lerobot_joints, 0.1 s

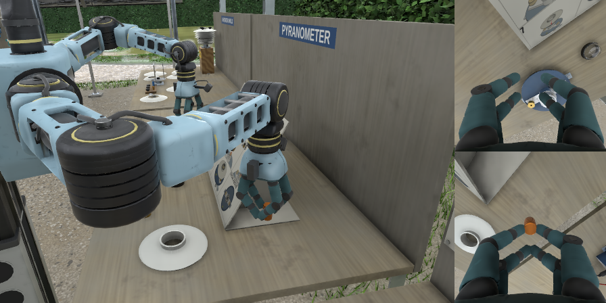R joints 88 82 -88 115 -91 90 -89, 413 -363 128, 1 0 -100, 53 -85 0, 13, tips 19 -14 130, 19 15 131, -19 5 127, -19 -5 127. L joints 117 48 -118 106 -75 77 -87, 463 199 150, 0 0 -100, -76 -65 0, 30, tips 19 24 131, 19 -23 131, -19 -23 131, -19 23 131. Torso joints 722. Base. Camera 120 -827 498, 39 83 -41, 90 -44 -3
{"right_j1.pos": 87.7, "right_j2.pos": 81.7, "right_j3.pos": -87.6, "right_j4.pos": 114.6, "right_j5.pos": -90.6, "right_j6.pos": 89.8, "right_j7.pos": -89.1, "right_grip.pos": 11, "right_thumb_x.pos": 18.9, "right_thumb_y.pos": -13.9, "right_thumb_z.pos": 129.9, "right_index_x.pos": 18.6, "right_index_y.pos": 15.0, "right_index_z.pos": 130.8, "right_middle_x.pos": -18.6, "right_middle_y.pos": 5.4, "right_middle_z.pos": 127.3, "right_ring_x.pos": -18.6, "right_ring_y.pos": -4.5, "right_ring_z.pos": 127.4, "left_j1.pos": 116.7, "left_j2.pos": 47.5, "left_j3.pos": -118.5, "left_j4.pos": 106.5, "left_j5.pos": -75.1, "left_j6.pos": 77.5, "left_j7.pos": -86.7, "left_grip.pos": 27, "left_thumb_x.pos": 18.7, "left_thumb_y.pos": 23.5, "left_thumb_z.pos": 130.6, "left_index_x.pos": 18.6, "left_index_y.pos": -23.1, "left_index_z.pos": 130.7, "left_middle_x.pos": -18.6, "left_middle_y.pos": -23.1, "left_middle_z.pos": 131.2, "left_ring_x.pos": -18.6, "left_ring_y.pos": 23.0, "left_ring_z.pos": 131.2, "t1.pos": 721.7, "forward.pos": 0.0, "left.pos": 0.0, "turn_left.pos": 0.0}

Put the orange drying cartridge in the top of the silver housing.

{"right_j1.pos": 88.0, "right_j2.pos": 81.9, "right_j3.pos": -85.9, "right_j4.pos": 128.3, "right_j5.pos": -89.0, "right_j6.pos": 91.8, "right_j7.pos": -75.5, "right_grip.pos": 0, "right_thumb_x.pos": 18.1, "right_thumb_y.pos": 8.1, "right_thumb_z.pos": 118.2, "right_index_x.pos": 18.6, "right_index_y.pos": -20.9, "right_index_z.pos": 106.9, "right_middle_x.pos": -18.6, "right_middle_y.pos": -19.4, "right_middle_z.pos": 110.4, "right_ring_x.pos": -18.6, "right_ring_y.pos": 20.2, "right_ring_z.pos": 109.7, "left_j1.pos": 116.7, "left_j2.pos": 47.5, "left_j3.pos": -118.5, "left_j4.pos": 106.4, "left_j5.pos": -75.1, "left_j6.pos": 77.4, "left_j7.pos": -86.8, "left_grip.pos": 27, "left_thumb_x.pos": 18.6, "left_thumb_y.pos": 22.8, "left_thumb_z.pos": 130.6, "left_index_x.pos": 18.6, "left_index_y.pos": -22.8, "left_index_z.pos": 130.7, "left_middle_x.pos": -18.6, "left_middle_y.pos": -23.4, "left_middle_z.pos": 131.3, "left_ring_x.pos": -18.6, "left_ring_y.pos": 23.4, "left_ring_z.pos": 131.2, "t1.pos": 721.7, "forward.pos": -0.1, "left.pos": 0.2, "turn_left.pos": 0.0}
